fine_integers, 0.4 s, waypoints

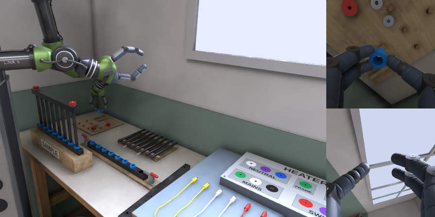R 404 -220 502, 97 0 25, -25 0 97, 30, tips 0 -24 146, 12 23 147, -12 23 147. L 320 455 99, 0 0 -100, -96 28 0, 14, tips 0 15 143, 12 -17 146, -12 -16 145. Base. Camera 191 -999 619, 34 88 -34, 94 -35 3
40435,-22031,50181,10190,10165,13169,2998,0,-2417,14565,1151,2291,14668,-1151,2291,14668,32020,45507,9862,-18852,25128,-37,1389,0,1477,14288,1151,-1682,14612,-1151,-1562,14539,0,0,0

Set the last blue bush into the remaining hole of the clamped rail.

40377,-21638,50223,10195,10159,13176,3002,0,-2448,14582,1152,2321,14676,-1151,2321,14676,32036,45619,9858,-18855,25131,9,0,0,-819,13124,1151,539,13610,-1152,443,13655,80,-5190,-349
